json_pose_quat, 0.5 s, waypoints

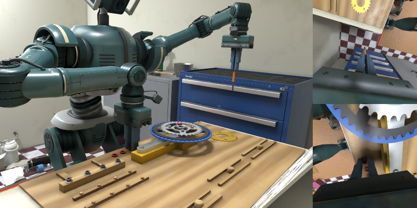R 345 -145 20, 0 0 -100, 100 -1 0, 16. L 408 346 233, 0 0 -100, -100 -3 0, 4. Base. Camera 875 -647 321, -64 73 -23, 75 67 4
{"right": {"position": [0.345, -0.145, 0.020], "rotation": [0.000, 0.712, 0.702, 0.001], "gripper": 0.016}, "left": {"position": [0.408, 0.346, 0.233], "rotation": [0.002, 0.716, -0.698, 0.000], "gripper": 0.004}, "base": [0.000, 0.000, 0.000]}

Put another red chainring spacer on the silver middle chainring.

{"right": {"position": [0.345, -0.145, 0.051], "gripper": 0.000}, "left": {"gripper": 0.000}}
